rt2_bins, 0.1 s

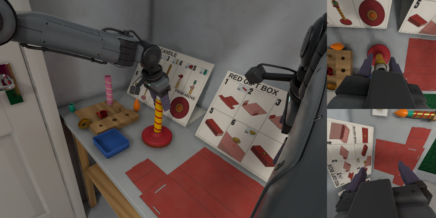R 426 -199 297, 33 4 -94, -89 -32 -33, 94. L 476 204 165, 34 -5 -94, -9 -100 1, 48. Base. Camera 33 -230 540, 61 58 -54, 72 -69 7

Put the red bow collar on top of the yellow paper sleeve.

0 128 128 128 128 128 128 0 127 129 144 128 128 128 123 128 128 128
